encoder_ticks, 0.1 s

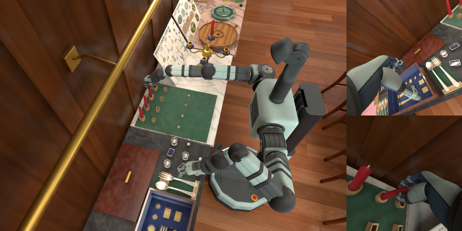R joints 98 -6 -37 33 -16 -34 54, 739 -275 130, 0 0 -100, 86 -52 1, 11, tips 12 28 105, 20 51 106, 5 52 105, -9 34 54. L joints 170 70 47 115 84 -11 -50, 424 370 354, 0 0 -100, -100 -1 0, 81, tips 13 10 103, 18 -89 104, 3 -89 105, -11 -90 102. Torso joints 716. Base. Camera 445 746 1344, 8 -55 -83, -99 -11 -2
3166,1980,1632,2424,1866,1664,2667,11,12,28,105,20,51,106,5,52,105,-9,34,54,3987,2848,2587,3352,2999,1919,1478,81,13,10,103,18,-89,104,3,-89,105,-11,-90,102,716,0,0,2048

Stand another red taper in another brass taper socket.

3167,1980,1632,2424,1866,1663,2667,0,14,39,101,19,44,103,5,47,103,-9,34,52,3988,2848,2587,3352,2999,1919,1478,81,13,10,103,18,-89,104,3,-89,105,-11,-90,102,716,0,0,2048
